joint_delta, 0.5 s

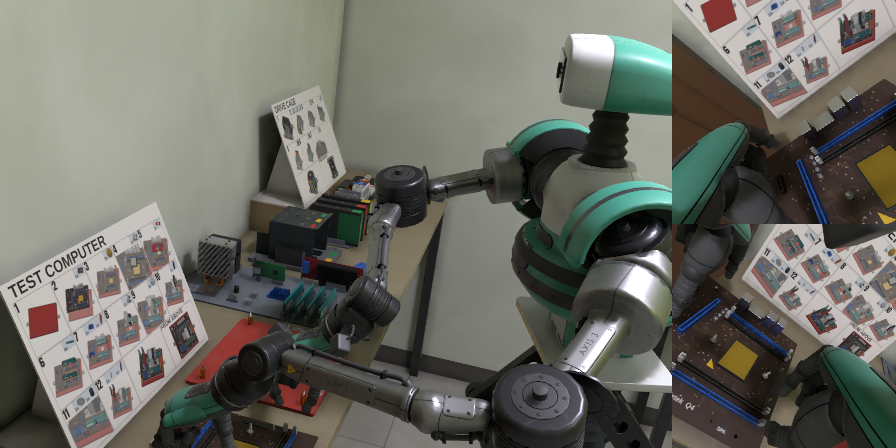R joints 80 -4 -99 80 42 -88 105, 465 135 913, 0 1 -100, 97 -26 0, 17, tips 15 24 124, 15 69 126, 6 43 75, -10 40 66, -21 39 60. L joints 56 52 -61 85 58 -50 18, 592 265 905, 0 -1 -100, -97 25 0, 72, tips 15 12 123, 15 -105 124, 6 -44 75, -10 -40 66, -21 -38 60. Torso joints 318. Base. Camera 434 1057 1565, -1 -94 -35, -99 -3 10

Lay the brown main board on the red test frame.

R450508516491448498491501t500500500i500500500m500500500r500501500l500500500 L483483488481479525502500t500500500i500500501m500500501r500500500l500500500 B500500500
